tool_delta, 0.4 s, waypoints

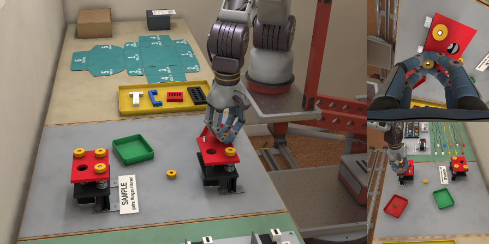R 103 583 956, 0 100 1, -87 1 -49, 0, tips 19 -4 146, 18 6 146, -18 5 146, -18 -5 146. Camera 1502, 0 50 87, 100 0 0

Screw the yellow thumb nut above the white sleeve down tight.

R500500500500499611500t500517491i500476487m500476487r500524486
